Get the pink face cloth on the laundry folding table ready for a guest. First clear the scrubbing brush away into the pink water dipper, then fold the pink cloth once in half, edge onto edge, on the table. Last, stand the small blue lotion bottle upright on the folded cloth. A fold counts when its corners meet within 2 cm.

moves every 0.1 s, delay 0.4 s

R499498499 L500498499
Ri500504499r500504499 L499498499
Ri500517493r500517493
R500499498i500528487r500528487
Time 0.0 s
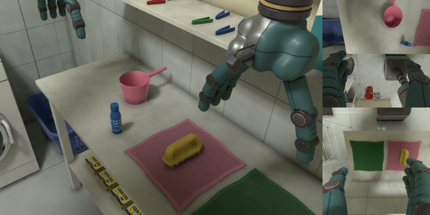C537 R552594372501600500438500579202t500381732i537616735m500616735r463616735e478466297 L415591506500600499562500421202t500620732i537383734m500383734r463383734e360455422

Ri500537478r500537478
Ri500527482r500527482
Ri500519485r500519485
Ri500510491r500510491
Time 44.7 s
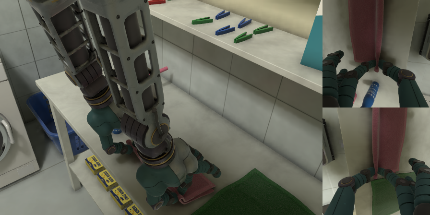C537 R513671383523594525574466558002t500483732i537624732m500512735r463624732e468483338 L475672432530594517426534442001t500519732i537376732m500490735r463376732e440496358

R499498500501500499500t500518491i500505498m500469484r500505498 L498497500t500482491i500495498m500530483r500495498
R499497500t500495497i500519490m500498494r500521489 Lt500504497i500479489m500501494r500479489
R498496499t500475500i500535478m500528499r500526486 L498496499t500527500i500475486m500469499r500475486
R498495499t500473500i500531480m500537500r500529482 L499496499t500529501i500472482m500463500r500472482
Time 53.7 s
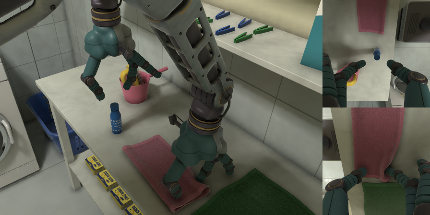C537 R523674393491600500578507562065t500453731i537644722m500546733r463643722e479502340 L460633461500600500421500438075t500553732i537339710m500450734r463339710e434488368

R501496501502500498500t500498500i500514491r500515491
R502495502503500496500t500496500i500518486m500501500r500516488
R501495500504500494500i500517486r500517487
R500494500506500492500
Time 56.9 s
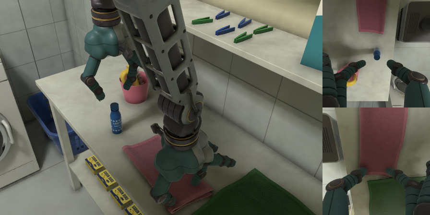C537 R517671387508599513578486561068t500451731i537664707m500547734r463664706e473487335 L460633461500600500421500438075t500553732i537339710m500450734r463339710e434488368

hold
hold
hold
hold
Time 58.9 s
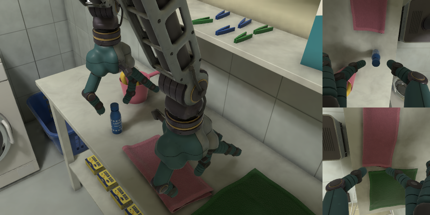C537 R520652381509599513578485561068t500451731i537664707m500547734r463664706e469471323 L459652461499600499421499438075t500553732i537339710m500450734r463339710e439500374

R517468478
R512477484
R507486490
R503493496
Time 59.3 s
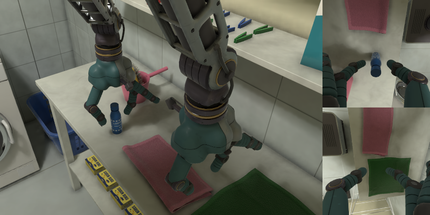C537 R529636370508599514578485561068t500451731i537664707m500547734r463664706e469462309 L458662461499600500421499438075t500553732i537339710m500450734r463339710e440505376

hold
hold
hold
R499498499
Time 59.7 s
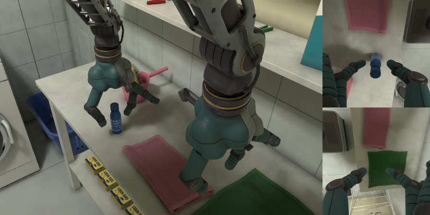C537 R534627364508599513578486561068t500451731i537664707m500547734r463664706e469459303 L459662461500600500421500438075t500553732i537339710m500450734r463339710e440504376

hold
L498498500
hold
L498498500
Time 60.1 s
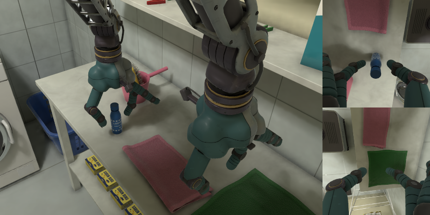C537 R535627364508599513578486561068t500451731i537664707m500547734r463664706e468459304 L459662461500600500421500438075t500553732i537339710m500450734r463339710e440504376

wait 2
Lt500497500i500497497m500503500r500497497
Lt500491500m500508500
Lt500488500m500512500
Lt500488500m500512500
Lt500487500m500512500
Lt500488500m500512500
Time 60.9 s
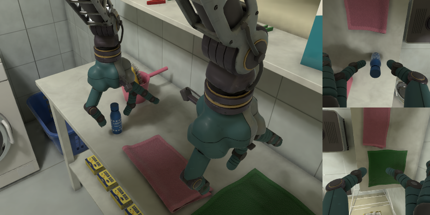C537 R535627364508599513578486561068t500451731i537664707m500547734r463664706e468459304 L458662461500600500421500438070t500551732i537340710m500452734r463340711e440504376

Lt500497500m500501500
Lt500496499i500497497m500506498r500497497
Lt500490496i500501501m500517494r500501501
Lt500479492i500506505m500532488r500506505
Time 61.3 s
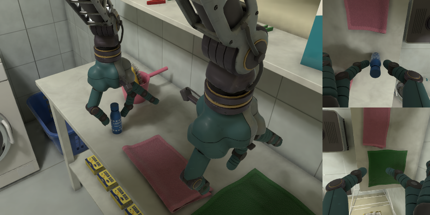C537 R535627364508599513578486561068t500451731i537664707m500547734r463664706e468459304 L458662461500600500421500438044t500538732i537340711m500465734r463341711e440504376

Lt500479493i500509507m500530489r500509507
Li500511508r500511508
Li500510507r500509507
Li500510507r500510507
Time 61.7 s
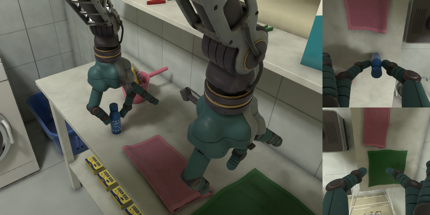C537 R535627364508599513578486561068t500451731i537664707m500547734r463664706e468459304 L458662461500600500421500438034t500533731i537342713m500471733r463343713e440504376

Li500510506r500509506
Lr500504503
Li500505503r500502501
L499495500i500506503
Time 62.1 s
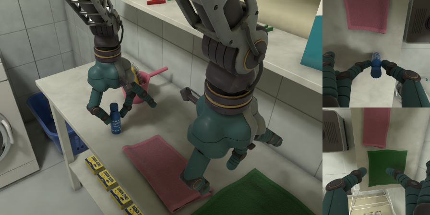C537 R535627364508599513578486561068t500451731i537664707m500547734r463664706e468459304 L458662461500600500421500438032t500532731i537354721m500471733r463354721e440504376

L500489499e498496501
L503480496r500503501
R498498500 L508471491i500504502r500504502
L517470483i500504502r500505502
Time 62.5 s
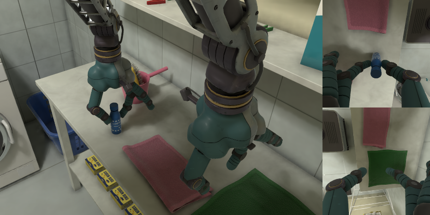C537 R535627364508599513578486561068t500451731i537664707m500547734r463664706e468459304 L458662461500600500421500438032t500532731i537364727m500471733r463361726e440504376

L527479475r500506503
L535490467
L538497464i500502501r500506503
L538498463
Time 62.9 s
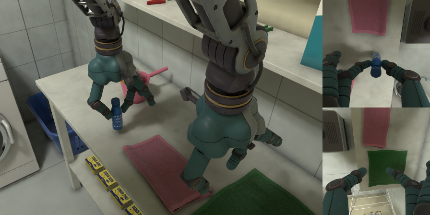C537 R534627364508599513578486561068t500451731i537664707m500547734r463664706e468459304 L462651457501600500421501438032t500531731i537370730m500471733r463365728e438497370

L538498464
L538498464i500501500r500503501
L538499464
L538499464e504511484
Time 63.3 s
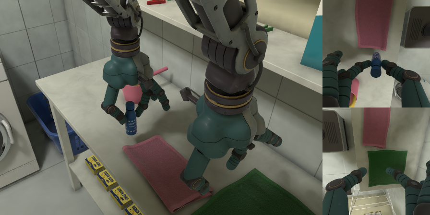C537 R535627364508599513578486561068t500451731i537664707m500547734r463664706e468459304 L478649442499600501421500438032t500531731i537372731m500471733r463371731e441500356

L537499465i500502500r500502500
L531505471
L520515480
L510520489499500498500
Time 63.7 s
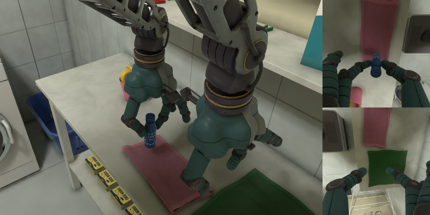C537 R535627364508599513578486561068t500451731i537664707m500547734r463664706e468459304 L496650426498600501421499438032t500531731i537374732m500471733r463375732e444505345

L504517496
L500512499
L499507500
L498502501
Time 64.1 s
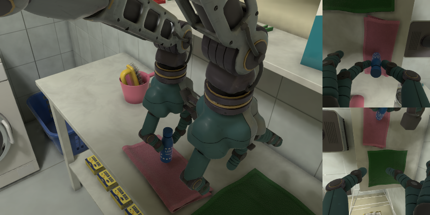C537 R535627364508599513578486561068t500451731i537664707m500547734r463664706e468459304 L506656417498600501421499438032t500531731i537376732m500471733r463376732e446512341

L498499501
hold
hold
L499499500t500486495m500522492
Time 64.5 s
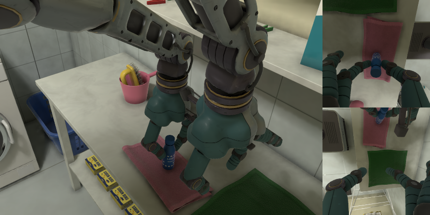C537 R535627364508599513578486561068t500451731i537664707m500547734r463664706e468459304 L507660416499600500421499438032t500531731i537376732m500471733r463376732e446514342

Lt500495499m500508498
Lt500501500m500499500
L498498501t500501500m500499500
Lt500502500m500499500
Lt500502500m500499500
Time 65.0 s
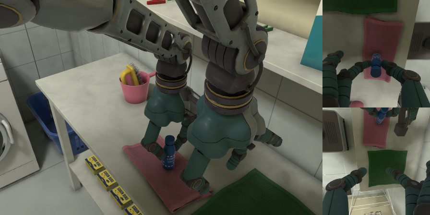C537 R535627364508599513578486561068t500451731i537664707m500547734r463664706e468459304 L507660416500600500421500438033t500532731i537376732m500471734r463376732e446514342

Lt500506500i500491496m500495500r500490496
Lt500512500i500479489m500488500r500475487
Li500478488m500490500r500474485
Lt500507500i500479486m500494500r500477485
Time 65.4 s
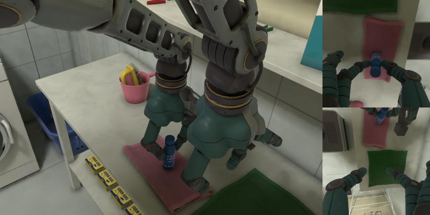C537 R535627364508599513578486561068t500451731i537664707m500547734r463664706e468459304 L507660416500600500421500438038t500534731i537376732m500468734r463376732e446514342

Li500481487r500483487
Li500485489r500487490
L499497500i500490492
L499492500r500496497
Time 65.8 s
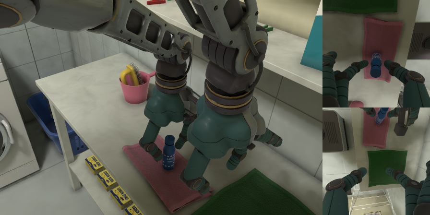C537 R535627364508599513578486561068t500451731i537664707m500547734r463664706e468459304 L507660416500600500421500438059t500545731i537353720m500458734r463350717e446514342

L499485500i500495495r500499499
L498473500
L498463500
L499457500r500497497
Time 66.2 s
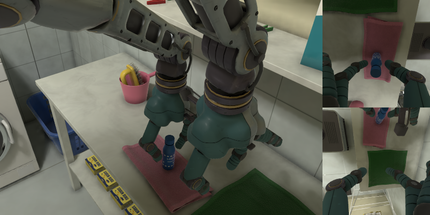C537 R535627364508599513578486561068t500451731i537664707m500547734r463664706e468459304 L507660416500600500421500438059t500545731i537341711m500458734r463337707e446514342

L497455500i500494494
L490456502
L483457503r500495496
L471460506
